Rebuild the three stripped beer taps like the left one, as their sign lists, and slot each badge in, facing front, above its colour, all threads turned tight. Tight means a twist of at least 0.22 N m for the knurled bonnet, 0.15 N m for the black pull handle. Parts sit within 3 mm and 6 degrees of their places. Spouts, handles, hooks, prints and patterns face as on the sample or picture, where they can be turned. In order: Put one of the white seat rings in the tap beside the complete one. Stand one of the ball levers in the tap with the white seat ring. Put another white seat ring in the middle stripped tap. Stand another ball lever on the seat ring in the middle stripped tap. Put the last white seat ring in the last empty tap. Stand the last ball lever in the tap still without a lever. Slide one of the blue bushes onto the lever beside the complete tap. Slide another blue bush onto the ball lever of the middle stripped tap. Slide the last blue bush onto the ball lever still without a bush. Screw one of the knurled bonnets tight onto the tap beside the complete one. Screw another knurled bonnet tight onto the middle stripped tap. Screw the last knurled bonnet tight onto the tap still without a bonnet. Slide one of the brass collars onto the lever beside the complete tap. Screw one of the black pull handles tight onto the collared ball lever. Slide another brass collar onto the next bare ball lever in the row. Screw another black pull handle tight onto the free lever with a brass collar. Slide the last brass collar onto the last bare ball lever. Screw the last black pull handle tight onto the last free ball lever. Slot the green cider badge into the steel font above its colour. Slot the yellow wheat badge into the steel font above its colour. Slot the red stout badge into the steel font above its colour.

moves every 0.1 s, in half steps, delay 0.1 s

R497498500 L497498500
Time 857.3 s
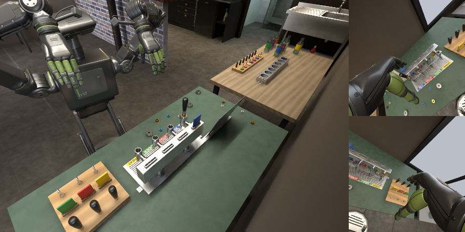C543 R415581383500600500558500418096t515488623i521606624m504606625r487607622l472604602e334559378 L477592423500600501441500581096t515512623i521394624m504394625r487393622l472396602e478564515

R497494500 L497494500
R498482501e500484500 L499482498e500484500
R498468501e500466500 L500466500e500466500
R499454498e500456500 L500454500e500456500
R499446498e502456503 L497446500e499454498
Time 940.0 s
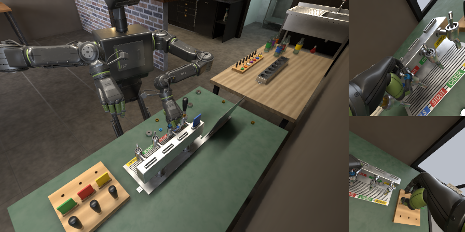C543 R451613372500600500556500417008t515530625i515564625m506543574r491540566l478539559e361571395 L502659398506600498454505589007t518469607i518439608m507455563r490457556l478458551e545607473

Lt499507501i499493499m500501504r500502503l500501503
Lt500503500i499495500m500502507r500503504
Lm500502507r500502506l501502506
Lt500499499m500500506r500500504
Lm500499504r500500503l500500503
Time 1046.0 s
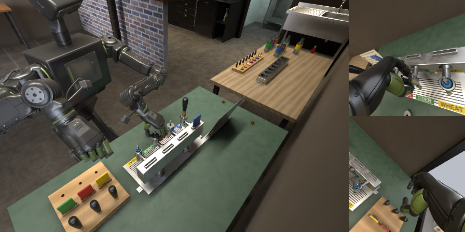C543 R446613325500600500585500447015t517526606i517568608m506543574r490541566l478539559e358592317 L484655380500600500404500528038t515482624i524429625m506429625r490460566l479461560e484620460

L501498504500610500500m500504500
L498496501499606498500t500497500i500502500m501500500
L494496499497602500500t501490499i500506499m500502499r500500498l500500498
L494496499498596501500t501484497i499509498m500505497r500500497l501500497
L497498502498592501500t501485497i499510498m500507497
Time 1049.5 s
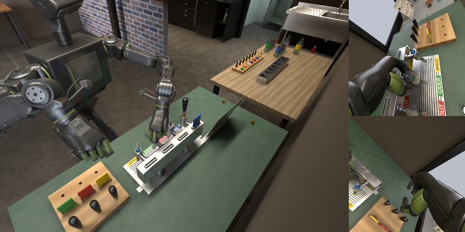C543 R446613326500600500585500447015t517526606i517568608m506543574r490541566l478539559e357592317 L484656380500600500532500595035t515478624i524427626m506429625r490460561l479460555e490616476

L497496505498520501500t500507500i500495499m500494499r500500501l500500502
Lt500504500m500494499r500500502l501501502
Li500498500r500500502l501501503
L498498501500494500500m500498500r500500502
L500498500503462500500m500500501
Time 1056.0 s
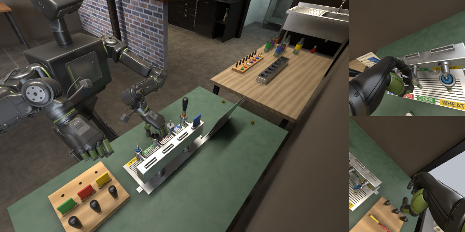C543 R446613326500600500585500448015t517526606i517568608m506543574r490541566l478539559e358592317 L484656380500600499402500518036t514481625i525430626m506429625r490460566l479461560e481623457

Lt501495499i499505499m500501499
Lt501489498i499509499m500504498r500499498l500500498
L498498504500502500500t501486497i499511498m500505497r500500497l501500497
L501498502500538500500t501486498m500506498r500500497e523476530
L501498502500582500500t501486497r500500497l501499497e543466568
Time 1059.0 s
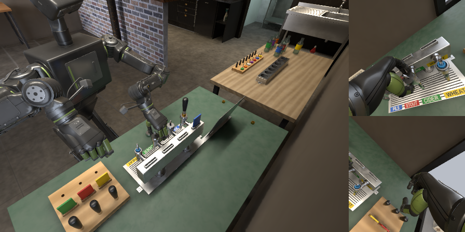C543 R446613326500600500585500448015t517526606i517568608m506543574r490541566l478539559e357592317 L484656380499600499414500552040t515481624i524426625m506426625r491460566l479461560e484626465

L500496503502482499500i500505500m501504500e509452483
L502496503500564497500i499500500m500505500
L502496506500602500500t501495500i499502500m500501500
L501496507500610500500t501488499i499504499m500502499r499499498l500500498e530488583
L498496504499608498500t501482497i499509498m500504498r500500497
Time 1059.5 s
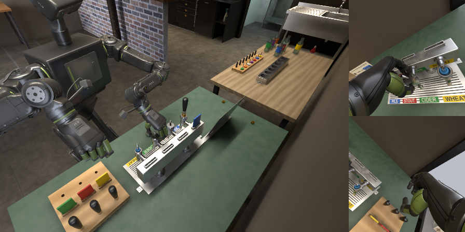C543 R446613326500600500585500448015t517526606i517568608m506543574r490541566l478539559e358592317 L484656380500600500417500555037t515482624i523429626m506431625r491460566l479461560e487618467

L497498500499604498500i499511498m500506498r500500497l501500497
L497498500498598501500t499484497i499514497m500508498r500500497
L497496502498592501500t500485497r500500497l501499497
L497496502498588501500t501490498i499509498m500505498r500500499l500500499
L497498505498586501500t501498500i499502500m500501500r500500501l500500501
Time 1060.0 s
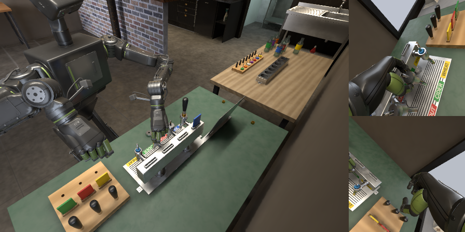C543 R446613326500600500585500448015t517526606i517568608m506543574r490541566l478539559e357592317 L484656380501600501495499600033t514478624i524429626m507431625r490460561l479461556e491615479

L495498507498586501500t501502500i500498500m500499500r500500502
L497496505498542501500t501504500i500497500m500497500
L497498505501470502500t501507500i500494499m500493499r500500501l500500501
L498500507501426502500t501507500m500492499r500500502l500500502e505502529
L499498506500412500500t500503500i500497500m500495500e495532519
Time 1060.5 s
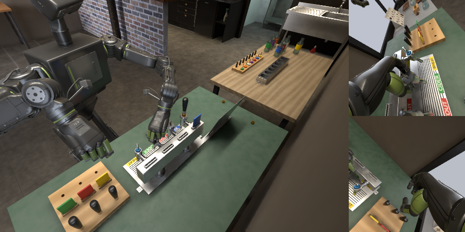C543 R446613326500600500585500448015t517526606i517568608m506543574r490541566l478539559e357592317 L484656380500600501534499594042t515482624i524424626m506426625r490460563l479461557e490616476

L500500503500408500500r500500502l500500502e479566493
L500500500501400502500i500501500e469572471
L500498500501392502500t500497500i500503499m500502500
L500498500500388500500t500495500i500505500m500505500
L497500502502388499500t500495500i500505500m500505500
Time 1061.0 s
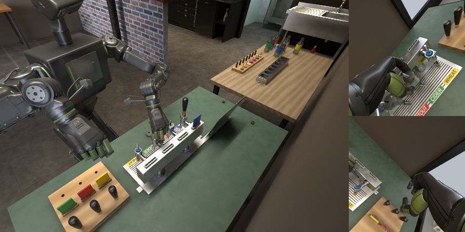C543 R446613326500600500585500448015t517526606i517568608m506543574r490541566l478539559e358592317 L484656380500600500440500580046t515484624i523423625m506422625r490460565l479461559e484629471

L495498504503388500500t500496500i500505500m500505500r500500501e481474414
L495498504503392500500t500501500i500505500m500505500e490438416
L500496503502454499500i500505500m500505500e507440464
L501496502502544499500i500500499m500505500
L502498506500596500500t501495499i500502499m500501499
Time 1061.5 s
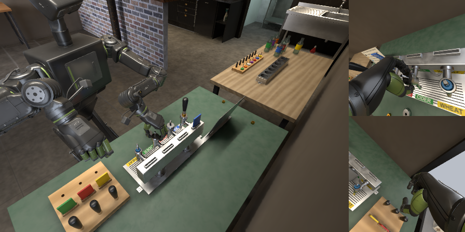C543 R446613326500600500585500448015t517526606i517568608m506543574r490541566l478539559e358592317 L484656380500600499402500517038t514482624i524429626m506429625r491460566l479461559e482621457

L501496507500610500500t501488498i500504499m500503498r500500498l500500498e532490587
L500496503500608500500t501482497i499508499m500505498r500500497
L497496500498604501500i499511498m500506498l501500497e517484558
L497496500498600501500i498513497m500507498r500500497
L496496501497592500500m500508498r500500497l501499498
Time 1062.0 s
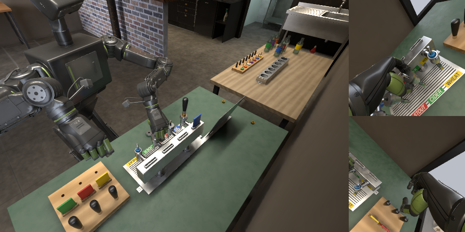C543 R446613326500600500585500448015t517526606i517568608m506543574r490541566l478539559e358592317 L484656381500600501457499590033t515478624i524428625m506431625r491460564l479461557e490617477

L497496502498588501500l500500498
L497496505498588501500r499500497l500500498
L497496505498590501500
L495498507498594501500t501492499i500507499m500505499r500500499
L495498507500600503500t500499500i500501500m500501500r501500501l500500501
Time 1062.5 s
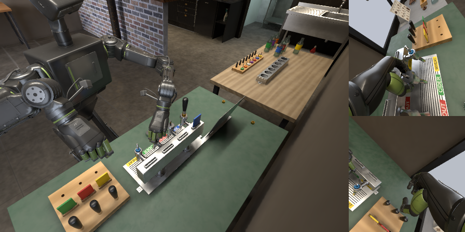C543 R446613326500600500585500447015t517526606i517568608m506543574r490541566l478539559e357592317 L484656380501600500538500592033t515478624i523428625m506431625r490460560l479460554e490616476

L495498509500590503500t500502500i500498500m500498500
L495498509500550503500t501504500i500497500m500497500r500500501
L496496508500516500500t501507500i500495500m500493499r500500502l500500501
L498496504t501505500m500493499l500500502
Lr499500502
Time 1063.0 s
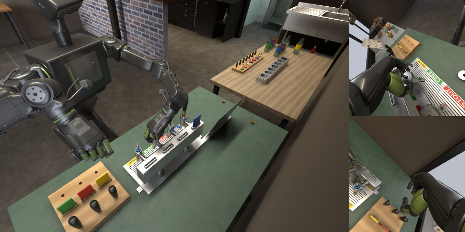C543 R446613326500600500585500448015t517526606i517568608m506543574r490541566l478539559e358592317 L484656380500600499583500556042t515482624i524424626m506425625r491460561l479460555e486615463

L498498501501484502500m500499500r499500502l500500502
L501498502503442500500l500500502e515504549
L502498503502410499500r500500502
L499498506500406500500r500500502l500500501
L498498504498410501500l500500501
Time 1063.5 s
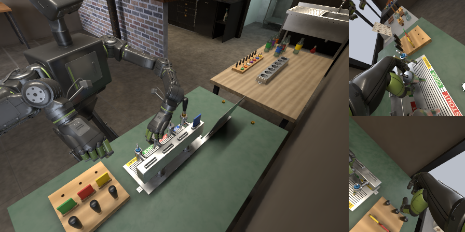C543 R446613326500600500585500448015t517526606i517568608m506543574r490541566l478539559e358592317 L484656380501600501557499582048t515485624i524421626m506421625r490460564l478460558e489616472

L498498501500410500500e498524527
L498498501500408500500e484558505
L498500501500404500500l501501501e471576482
L500500503501394502500
L500498503501390502500t500495500i500506499m500504500e473532443
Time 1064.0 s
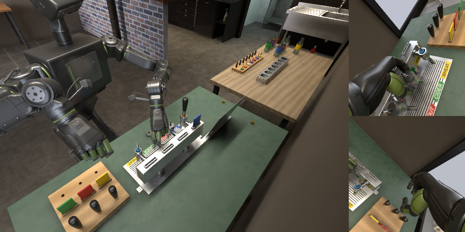C543 R446613326500600500585500448015t517526606i517568608m506543574r490541566l478539559e357592317 L484656380500600500475500597048t515485624i524421626m506421625r490460566l478461559e487626477

L500498503500388500500
L497500502503388500500i500505500m500504500e477486416
L497500502504388502500t500500501i500504500m500504500e488448413
L498498504503404500500t500502500i500504500m500504500e489440425
L499498506503448498500i500504500m500504500
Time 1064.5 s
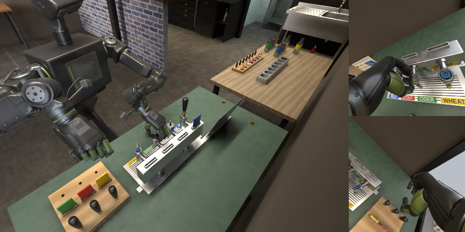C543 R446613326500600500585500448015t517526606i517568608m506543574r490541566l478539559e358592317 L484656380499600499404499527039t515481625i524428625m506426625r490460566l479461560e481625459

Li500499500m500504500
L499498506m500504500
Lm500504500
L498496501500512500500t501493499i500504499m500502499r500499500l500500499e509484505
L500496500500540500500t501486498i499508499m500504498r500499498l500500497e527468532
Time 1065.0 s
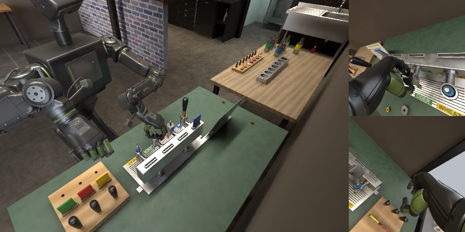C543 R446613326500600500585500448015t517526606i517568608m506543574r490541566l478539559e358592317 L484656381500600500400500504038t515483624i524428625m506432625r490460566l479461560e480621454

L498496501500564500500t501484498i499508499m500506498r500500497l501500497
L500496503498572501500t501482496i499508498m500507497r500500497
L500496503498574501500t501479495i499511498m500509497r500500497l501499497
L501496502497574500500t501478494i499512497m500510496r500500497
L500496500497574500500t500477494i498513497m500511496r500500497l500500498
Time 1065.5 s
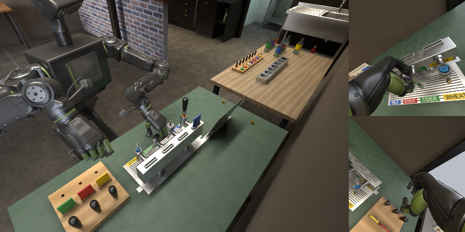C543 R446613326500600500585500448015t517526606i517568608m506543574r490541566l478539559e358592317 L484656381500600501417500556033t516479624i524430625m506432625r490460562l479461556e487617467

L498496501499574498500t500473492i498515496m500512496r500500497l500500498
L498496501500574500500t499470491i498517495m500513495l500500498
L497496502500574500500t497469490i499518495r500499498l500499498
L497496502497568500500r500499498
L495496504497550500500t494470490l500499499
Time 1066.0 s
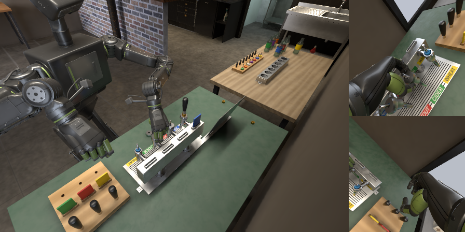C543 R447613326500600500585500448015t517526606i517568608m506543574r490541566l478539559e357592317 L484657380500600501471499596032t521478624i523429625m506433625r490460558l479460553e491616478

L495496504498534501500t492470490r499499499l500499499
L497498502500488500500
hold
Li498519494r500498499
hold
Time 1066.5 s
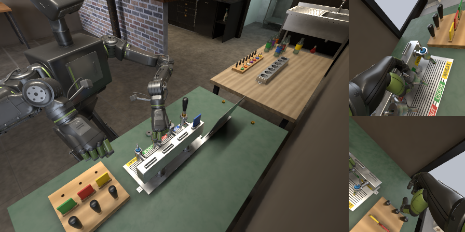C543 R446613326500600500585500448015t517526606i517568608m506543574r490541566l478539559e357592317 L485657380500600500484501599030t515477624i524429626m506434624r490459557l478459551e491616480

hold
Rt501500501i500501501m500500501
Rt501495508i499508509m499501510
Rt502482516i501522516m498512532
Rt499470516i503531514m499534546
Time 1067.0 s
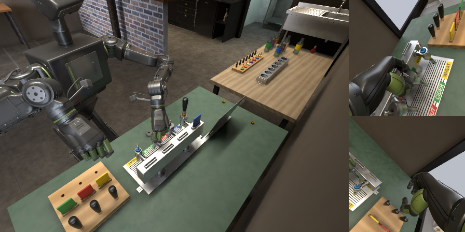C543 R446613326500600500585500448017t517524609i517570612m506543577r490541566l478539559e357592317 L485657380500600500484500599030t514477624i525429625m506434624r490457556l478459551e491616480

Rt499470508i504527505m501554537
Rt498481501i506514500m502548518
Rt498492498i504505499m501530503
Rt498497499m500513499
Rm500505499
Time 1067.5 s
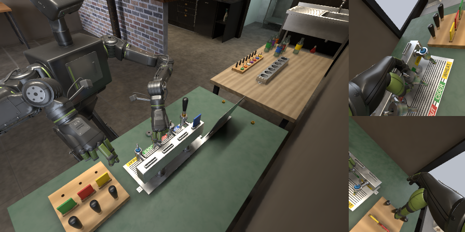C543 R446613326500600500585500448096t516489624i523606624m506602626r490541566l478539559e357592317 L485657380500600500484500599030t514477624i525429625m506434624r490457556l478459551e491616480

hold
Lt500484496i498511498m500506498
L495496504t500498500i500501500m500501500
Lt500502500i500498500m500498500
Lt500504500i500496500m500496500
Lt500508500i500492500m500489500r500501502l500501502
Lt500508500i500492500m500487500r500503503l500501503
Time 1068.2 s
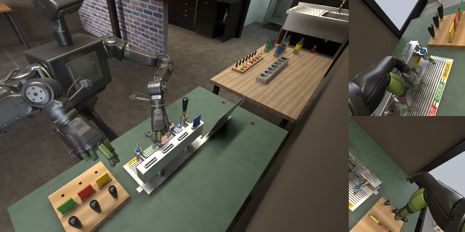C543 R446613326500600500585500448096t515488623i523606624m506606625r490541566l478539559e357592317 L484656380500600500485500599036t515480624i524426626m506431625r490457556l478459551e491616480

Lt500504500i500497500m501491500r500503504
Li499500500m501497500r500501505l501501505
Lm500501500r500500505
Lr500501503l501501504
Lr500500502l500500502
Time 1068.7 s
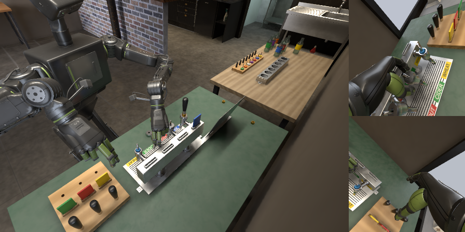C543 R446613326500600500585500448096t515488623i523606624m506606625r490541566l478539559e358592317 L484656380500600500485500599051t514486624i524420626m506420625r490460563l479461557e491616480

Lr500500502l500500502
L498488501
L498466501
R499504511t500510501i500489501m500489500 L500446503
R498516530500498500500t500512501i500488501m500488500 L498434504
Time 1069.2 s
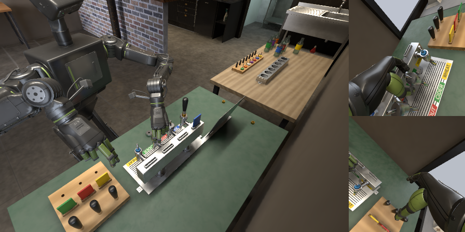C543 R446613326500600500585500448096t515488623i523605624m506606625r490541566l478539559e358592317 L484652380500600500484500599051t514486624i524420626m506421625r490460566l479461560e491614479

R498532552t500514501i500487500m500488500 L499434511500498500500
R497546574500496500500t500513500i500489500m500488500 L498438527500492500500
R497556586500494500500t500512500i500488500m500488500 L498446542500486500500
R498560591500494500500t500503500i500499500m500499500 L498452552500480500500
R499560592500494500500t500507500i500497500m500497500r500500498l501500499 L499456557500476500500
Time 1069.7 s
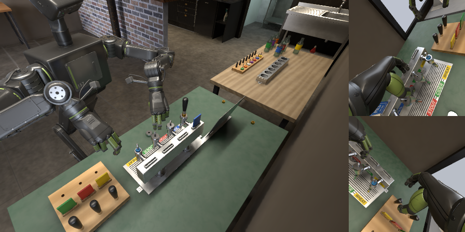C543 R446625343500600500587500451060t515509624i523584625m506585625r490541566l478539559e360595316 L484636386501600500477500597051t515486624i524420626m506421625r490460566l479461560e493606482

R502560593500494500500t500501500i500499500m500499500r500499500l500500501 L498460555501470502500
R505562590t500505500i500496500m500495500r500500499l501500500 L498462555501466502500e503470533
R509564589500496500500t500501500r500500501l500500501 L499462557500464500500
R513562589500494500500t500503500m500498500 L498462562500464500500
R519562589500494500500t500499500m500499500 L496460569501464502500
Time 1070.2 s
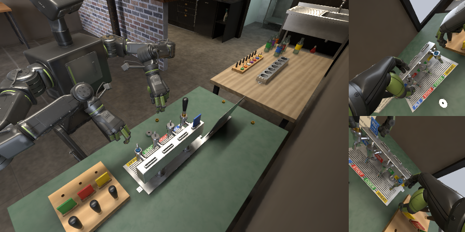C543 R448643368500600500589500455054t515513624i523582626m506582625r490540566l479539559e376602318 L484625401500600499448501586051t515486624i524420626m506421625r490460566l479461560e494599492

R521562588500494500500 L497458571501466502500
R525562587500494500500 L497460568503468500500
R528560585502494499500 L496464559503472500500
R531560582503494500500 L495470549500478500500
R533560578500496500500 L497478538500484500500
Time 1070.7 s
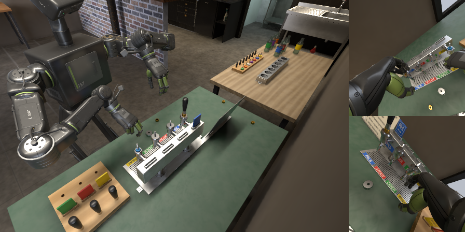C543 R455660391500600500592500460054t515512624i523581626m506582625r490540566l479539560e400614330 L484615419500600500425500566051t515486624i524420626m506421625r490460566l479461560e493593502

R535556574500496500500 L497486525503490500500
R533552568502496499500 L495490514503494500500
R529544556502496499500 L497494505500498500500
R523536546500496500500 L497496500
R518528539
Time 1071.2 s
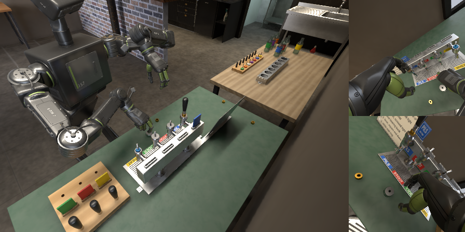C543 R465675410499600500593501464054t515512624i523581626m506582625r490540566l479539560e415624345 L484613424500600500421500561051t515486624i524420626m506421625r490460566l479461560e492590505

R513520530500498497500
R508514519
R503508510
R500502503
hold
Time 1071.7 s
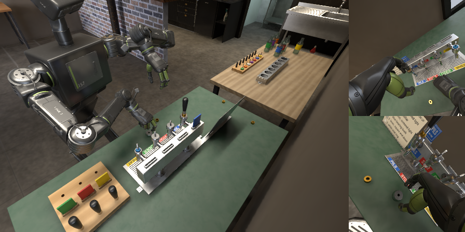C543 R468680416500600500594500465054t515512624i523581626m506582625r490540566l479539560e419627352 L484613424500600500421500561051t515486624i524420626m506421625r490460566l479461560e492591505

hold
hold
L496498498
L495498497
L495498497
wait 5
R502520499
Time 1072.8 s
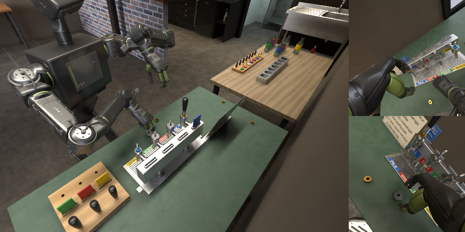C543 R468680416500600500594500465054t515512624i523581626m506582625r490540566l479539560e419627352 L483613424500600500421500561051t515486624i524420626m506421625r490460566l479461560e492590505

R504542499
R504548499
R503544500t500505500i500495500m500495500
R500534500
R497522500i500495500m500495500
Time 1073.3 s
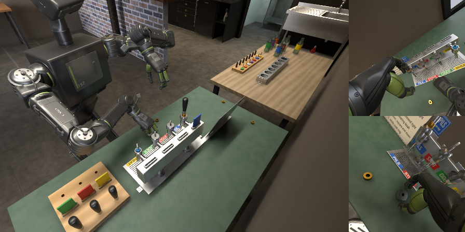C543 R470690416500600500594500465052t515513624i523580626m506580625r490540566l479539560e418631354 L483613424500600500421500561051t515486624i524420626m506421625r490460566l479461560e492590505

R497510500500500500500t500504500i500495500m500495500
R497502500t500504500i500495500m500495500
Rt500504500i500495500m500495500
Rt500504500i500495500m500495500
Rt500500499i500499500m500499500
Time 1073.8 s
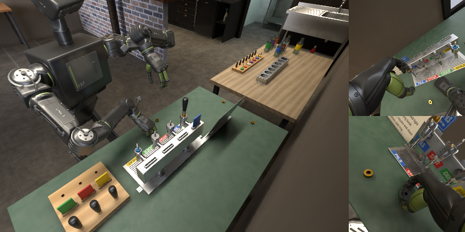C543 R470693416500600500594500465038t515520625i523572626m506572626r490540566l479539560e417633354 L483613424500600500421500561051t515486624i524420626m506421625r490460566l479461560e492590505

Rt500507499i500497499m500498499r500500499l500500499
Rt501514497i500494498m500495498r500500497l500500497
Rt501519496i499492498m500493497l501500497
Rm500493497r500500497
Ri499491498m500492497r500500497l501501498
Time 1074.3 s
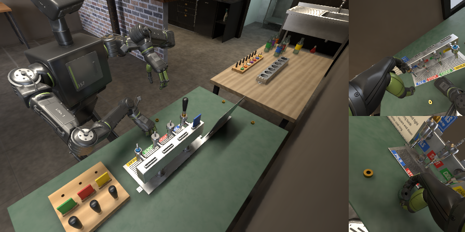C543 R470693416500600500594500465034t515521624i524571625m506571625r490540563l479539557e417633354 L483613424500600500421500561051t515486624i524420626m506421625r490460566l479461560e492590505

R497494500t501511498i499493499m500494499r500500497l501500498
R499478498500498500500r500500497l500500498
R498458494r500500497l500500498
R496436482500496500500l500500498e497470474
R493420472500490500500t502513498r500501498l500501498e492458461
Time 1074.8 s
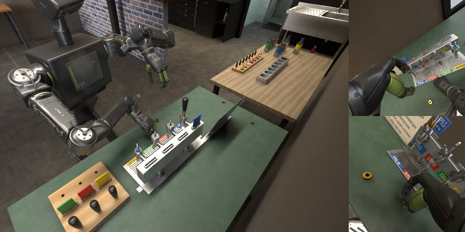C543 R469687415500600500594500466035t515521624i524571625m506570625r490540559l479540554e418630353 L483613424500600500421500561051t515486624i524420626m506421625r490460566l479461560e492590505

R494410459500486500500t502515497i499492498m500493498e485446448 L496498498
R493408455500482500500t502517497i499491498r499501498l500501499
R493406452500480500500t501517496m500492497r499501499l500501499
R493406452500480500500
R493410449500482500500r500501499l500501499
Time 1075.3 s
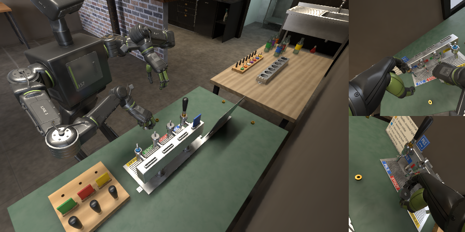C543 R468663403500600500598500481034t516521624i524571625m506570625r490541557l478541552e413615340 L483613424500600500421500561051t515486624i524420626m506421625r490460566l479461560e492590504

R492410445500482500500
R492414441500480500500
R492420435500480500500
R492430425500482500500
R490444419500486500500
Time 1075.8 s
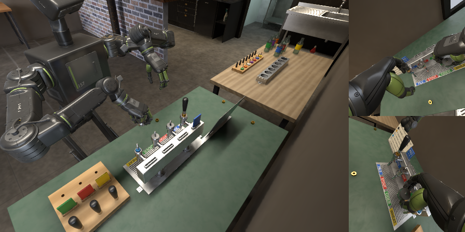C543 R467640387500600500600500499034t516521624i524571625m506570625r490542556l478542551e399600327 L483613424500600500421500561051t515486624i524420626m506421625r490460566l479461560e492591505

R491466418499486498500
R491484421499486498500
R491500431500488500500
R494508441500488500500
R497514457500490500500
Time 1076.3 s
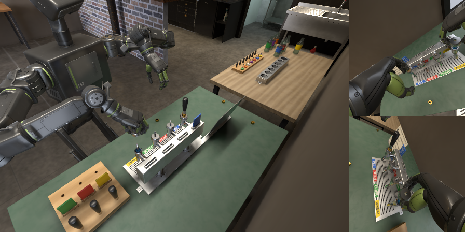C543 R465635366500600500599500512034t516521624i524571625m506570625r490542556l478542551e380598319 L483613423500600500421500561051t515486624i524420626m506421625r490460566l479461560e492591505

R497518470500494500500
R496518485498496501500
R496514495
hold
R498500501
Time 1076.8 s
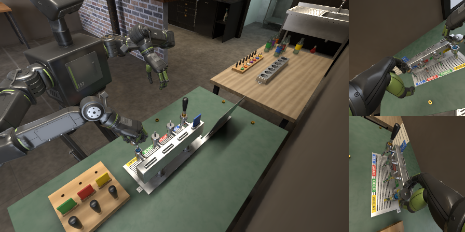C543 R464640360499600500599501516034t516521624i524571625m506570625r490542556l478542551e375600318 L483613423500600500421500561051t515486624i524420626m506421625r490460566l479461560e492591505

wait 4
R500496503
R501496504
hold
hold
hold
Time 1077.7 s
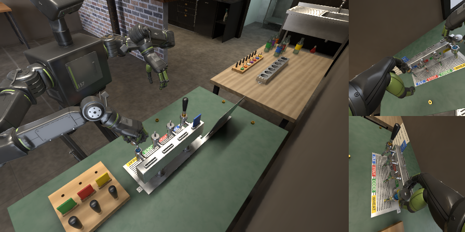C543 R464640360499600500599501516034t516521624i524571625m506570625r490542556l478542551e375600318 L483613423500600500421500561051t515486624i524420626m506421625r490460566l479461560e492591505

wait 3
R498500501502498499500
R500504500
R503506498503500500500
R504508499
R504508499503502500500
R503508500
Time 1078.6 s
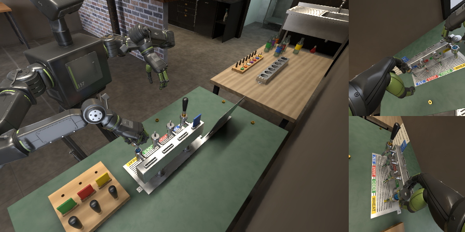C543 R465641360500600502599500517034t516521624i524571625m506570625r490542556l478542551e375601318 L483613423500600500421500561051t515486624i524420626m506421625r490460566l479461560e492591505

R500508500
R498508501
R497508502
R497510502
R498510501
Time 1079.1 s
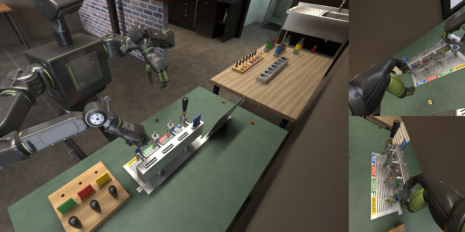C543 R466644360500600503599500516034t516521624i524571625m506570625r490542556l478542551e375603318 L483613423500600500421500561051t515486624i524420626m506421625r490460566l479461560e492591505

R498508501
R498508501
R498508501
R498510501
R498510501
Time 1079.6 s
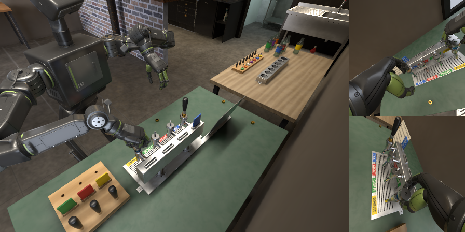C543 R466647360499600502599500516034t516521624i524571625m506570625r490542556l478542551e375604318 L483613423500600500421500561051t515486624i524420626m506421625r490460566l479461560e492591505

R498508501
R498508501
R498508501
R498508501
R498508501
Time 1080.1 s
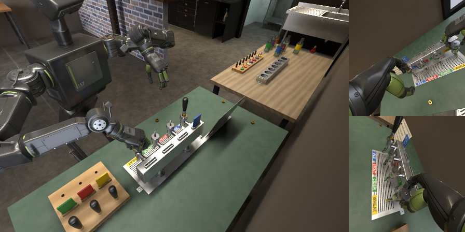C543 R466651359499600502599500516034t516521624i524571625m506570625r490542556l478542551e375606318 L483613423500600500421500561051t515486624i524420626m506421625r490460566l479461560e492591505

R498510501
R498496501
hold
hold
hold
